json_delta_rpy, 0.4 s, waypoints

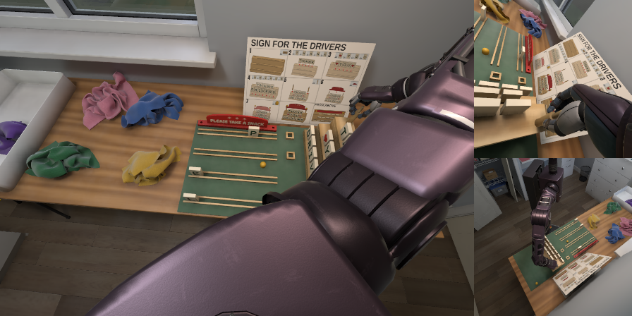R 230 -574 173, -5 0 -100, 97 22 -5, 10, tips 13 30 105, 18 52 103, 4 52 102, -8 34 55, -18 33 50. Base. Head -32 64. Camera 102 -37 656, 37 -23 -90, -53 -85 0

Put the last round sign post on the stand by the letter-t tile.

{"arm": {"position": {"x": -0.3, "y": 0.1, "z": 0.8}, "grip": 0.19, "thumb": {"thumb_x": 0.0, "thumb_y": -3.1, "thumb_z": 0.3}, "index": {"index_x": 0.1, "index_y": 3.1, "index_z": -0.1}, "middle": {"middle_x": -0.1, "middle_y": 3.0, "middle_z": 0.0}, "little": {"little_x": 0.5, "little_y": 0.0, "little_z": -0.6}}, "base": {"forward": 0.1, "left": 0.5, "turn_left": 0.0}}
